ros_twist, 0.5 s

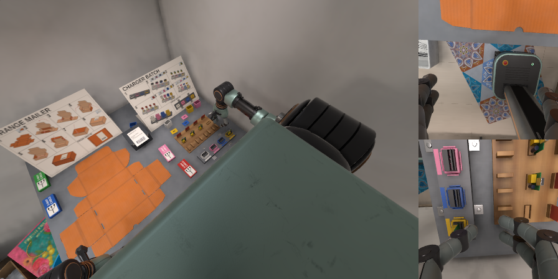R 434 -446 115, 4 1 -100, 100 1 4, 27, tips 0 -23 146, 12 21 147, -12 21 147. L 250 269 141, 0 0 -100, 0 -100 0, 126, tips 0 75 145, 12 -74 147, -12 -74 147. Base. Camera 99 -47 816, 36 -35 -86, -69 -72 0

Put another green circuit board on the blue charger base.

right_twist: {linear: {x: 0.170, y: 0.100, z: -0.027}, angular: {x: 0.00, y: 0.06, z: -0.01}}
right_gripper: {position: 0.027}
right_thumb: {thumb_x: 0.000, thumb_y: 0.000, thumb_z: 0.000}
right_index: {index_x: 0.000, index_y: 0.000, index_z: 0.000}
right_middle: {middle_x: 0.000, middle_y: 0.000, middle_z: -0.002}
left_twist: {linear: {x: 0.000, y: 0.000, z: 0.000}, angular: {x: 0.00, y: 0.00, z: 0.00}}
left_gripper: {position: 0.126}
left_thumb: {thumb_x: 0.000, thumb_y: 0.000, thumb_z: 0.000}
left_index: {index_x: 0.000, index_y: 0.000, index_z: 0.000}
left_middle: {middle_x: 0.000, middle_y: 0.000, middle_z: 0.000}
cmd_vel: {linear: {x: 0.000, y: 0.000}, angular: {z: 0.000}}
